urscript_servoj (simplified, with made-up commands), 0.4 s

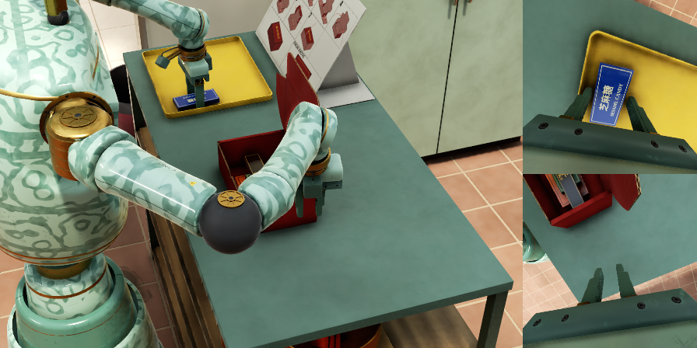R joints 97 60 -92 112 119 -96 3, 466 -264 166, 4 12 -99, 98 -21 1, 24. L joints 49 74 -65 110 96 -87 -114, 395 392 19, 0 -1 -100, -8 100 -1, 62. Torso joints 298. Base. Camera 41 -1409 1228, 22 75 -63, 96 -29 -2
right: servoj([1.6897, 1.0464, -1.6040, 1.9519, 2.0802, -1.6761, 0.0512])
right: rq_move(198)
left: servoj([0.8608, 1.2869, -1.1262, 1.9240, 1.6675, -1.5221, -1.9812])
left: rq_move(111)
set_torso([0.298])
set_base([0.000, 0.000, 0.0000])

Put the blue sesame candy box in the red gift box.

left: servoj([0.8616, 1.2870, -1.1257, 1.9246, 1.6682, -1.5236, -1.9803])
left: rq_move(201)
set_base([0.000, 0.000, 0.0001])
